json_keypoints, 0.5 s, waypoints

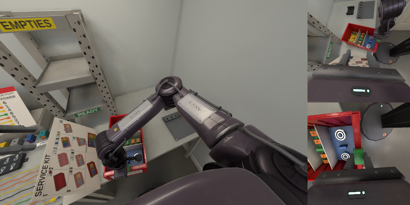R 315 48 154, 0 0 -100, -97 22 0, 29. L 423 259 475, 22 -60 -77, -97 -7 -23, 50. Base. Head -24 45. Camera 130 -30 784, 64 -29 -71, -41 -91 0
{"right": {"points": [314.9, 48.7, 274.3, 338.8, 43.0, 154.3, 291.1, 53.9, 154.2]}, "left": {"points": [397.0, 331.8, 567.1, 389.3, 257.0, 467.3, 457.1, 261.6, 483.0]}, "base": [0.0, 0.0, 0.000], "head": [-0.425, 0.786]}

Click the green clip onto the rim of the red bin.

{"right": {"points": [314.7, 48.7, 259.3, 324.6, 46.3, 139.4, 304.9, 50.8, 139.3]}, "left": {"points": [396.7, 331.7, 567.1, 389.1, 257.0, 467.3, 456.9, 261.6, 483.1]}, "base": [-0.1, 0.0, 0.000], "head": [-0.422, 0.786]}
